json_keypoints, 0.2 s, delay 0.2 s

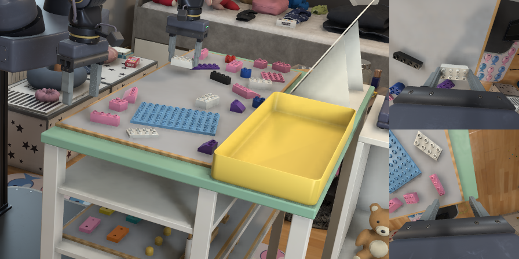R 350 -306 75, 0 0 -100, -18 -98 0, 74. L 377 215 45, 0 0 -100, -100 -7 0, 63. Base. Camera 1007 -1461 545, -30 88 -37, 92 36 12
{"right": {"points": [350.2, -306.1, 194.7, 358.7, -260.3, 74.6, 341.7, -352.7, 74.8]}, "left": {"points": [377.4, 215.2, 165.2, 335.8, 212.4, 45.4, 418.2, 217.8, 45.0]}, "base": [0.0, 0.0, 0.000]}

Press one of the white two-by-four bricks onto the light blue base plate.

{"right": {"points": [350.3, -306.3, 194.6, 358.8, -260.4, 74.5, 341.8, -352.9, 74.8]}, "left": {"points": [402.1, 126.3, 176.0, 366.8, 136.4, 56.2, 437.0, 117.6, 55.9]}}
